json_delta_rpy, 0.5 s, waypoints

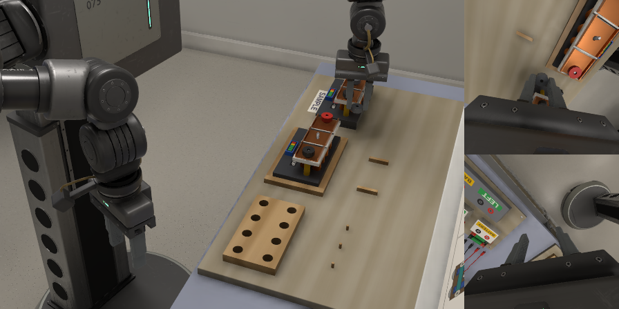R 441 -324 191, 0 0 -100, -97 23 0, 55. L 482 360 128, 0 0 -100, -89 -45 -1, 25. Base. Camera 1039 -835 949, -49 64 -60, 80 60 -1

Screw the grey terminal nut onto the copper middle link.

{"right": {"position": {"x": 0.1, "y": -0.4, "z": -0.6}}, "left": {"position": {"x": -26.9, "y": -115.3, "z": 16.1}, "rotation": {"roll": -0.1, "pitch": 0.4, "yaw": 38.7}, "grip": 0.14}, "base": {"forward": -0.1, "left": 0.0, "turn_left": 0.0}}
